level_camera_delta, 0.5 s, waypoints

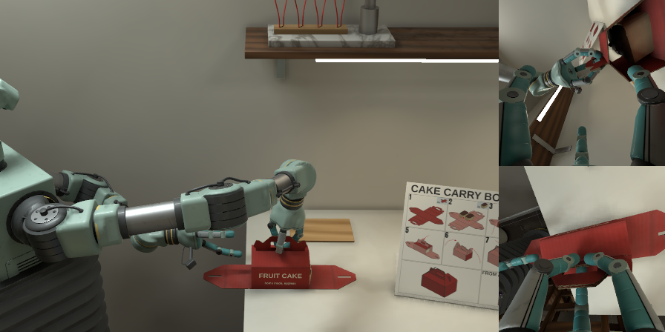R 83 1000 1383, -14 98 13, 68 19 -70, 10, tips 0 -13 147, 11 6 147, -11 6 147. L -44 956 1393, 99 -10 -5, 10 99 5, 142, tips 0 82 146, 71 -41 146, -72 -41 146. Base. Camera 1102, 0 48 88, 100 0 0

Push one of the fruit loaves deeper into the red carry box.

R500501500500500500497t500500500i497508500m506493496 L500500500500500500499t500500500i500500500m501500500 B500500500
